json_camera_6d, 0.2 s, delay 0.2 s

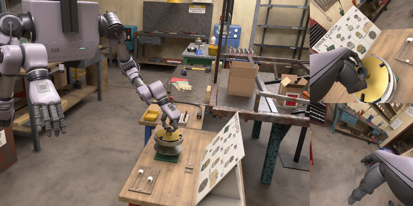R -314 64 851, -4 93 36, 58 32 -75, 96, tips 15 -12 123, 26 105 124, 5 106 125, -16 106 122, -40 102 103. L 77 141 1392, -4 93 37, -78 -26 57, 6, tips 16 -30 108, 22 -59 109, 5 -44 63, -12 -42 56, -28 -39 52. Base. Camera 778, 4 -93 -36
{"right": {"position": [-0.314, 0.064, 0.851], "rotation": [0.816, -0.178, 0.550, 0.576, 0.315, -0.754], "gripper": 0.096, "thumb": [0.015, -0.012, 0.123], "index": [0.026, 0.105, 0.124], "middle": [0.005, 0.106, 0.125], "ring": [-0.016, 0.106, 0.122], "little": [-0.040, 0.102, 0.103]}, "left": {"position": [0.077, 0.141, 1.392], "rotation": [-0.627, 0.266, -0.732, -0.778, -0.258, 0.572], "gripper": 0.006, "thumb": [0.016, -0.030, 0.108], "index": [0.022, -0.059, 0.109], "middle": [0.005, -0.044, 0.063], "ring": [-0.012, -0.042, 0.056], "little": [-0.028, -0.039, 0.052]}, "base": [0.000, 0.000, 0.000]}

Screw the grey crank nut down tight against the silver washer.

{"right": {"position": [-0.314, 0.064, 0.851], "rotation": [0.816, -0.177, 0.550, 0.576, 0.315, -0.754], "gripper": 0.096, "thumb": [0.015, -0.012, 0.123], "index": [0.026, 0.105, 0.124], "middle": [0.005, 0.106, 0.125], "ring": [-0.016, 0.106, 0.122], "little": [-0.040, 0.102, 0.103]}, "left": {"position": [0.078, 0.143, 1.389], "rotation": [-0.997, -0.014, -0.079, -0.069, -0.362, 0.930], "gripper": 0.000, "thumb": [0.017, -0.039, 0.105], "index": [0.022, -0.053, 0.105], "middle": [0.005, -0.044, 0.063], "ring": [-0.012, -0.042, 0.056], "little": [-0.027, -0.040, 0.051]}, "base": [0.000, 0.000, 0.000]}
